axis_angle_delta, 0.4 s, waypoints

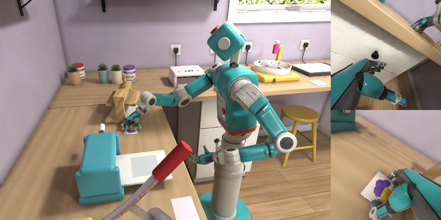R 511 -6 804, 6 42 -91, 99 -14 0, 34, tips 11 1 75, 10 62 74, 4 29 49, -7 27 43, -14 25 39. L 228 102 728, 20 -96 -19, -89 -26 36, 63, tips 10 8 81, 14 -69 82, 3 -70 83, -8 -70 80, -19 -69 68. Camera 528 893 1360, -17 -88 -45, -98 19 0

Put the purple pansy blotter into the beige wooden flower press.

right position: -1.5 0.4 0.3; rotation: 0.01 0.01 -1.00 7.1; gripper: 2.0; thumb: -0.1 1.3 -0.2; index: 0.1 -1.3 -0.3; middle: 0.0 0.0 -0.3; ring: 0.0 0.0 -0.3; little: 0.1 0.0 -0.3
left position: 0.0 0.0 0.0; rotation: 0.66 -0.74 -0.14 0.1
